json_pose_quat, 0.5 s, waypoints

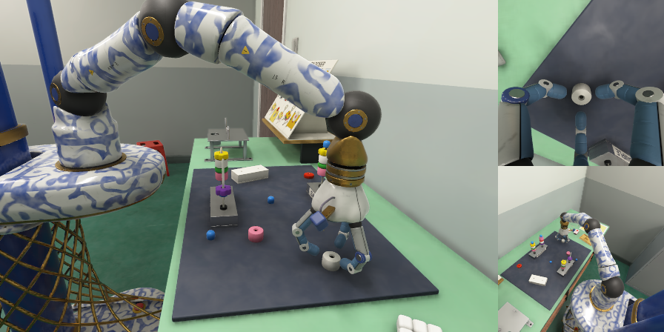R 572 -331 34, 0 1 -100, -26 97 1, 46, tips 0 -31 133, 27 16 132, -27 15 132. Base. Camera 361 -712 353, 14 93 -35, 99 -14 2
{"arm": {"position": [0.572, -0.331, 0.034], "rotation": [0.000, -0.130, 0.992, 0.003], "gripper": 0.046, "thumb": [0.000, -0.031, 0.133], "index": [0.027, 0.016, 0.132], "middle": [-0.027, 0.015, 0.132]}, "base": [0.000, 0.000, 0.000]}

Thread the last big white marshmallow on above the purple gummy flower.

{"arm": {"position": [0.573, -0.330, 0.020], "rotation": [0.000, -0.127, 0.992, 0.003], "index": [0.026, 0.015, 0.132], "middle": [-0.026, 0.015, 0.132]}}
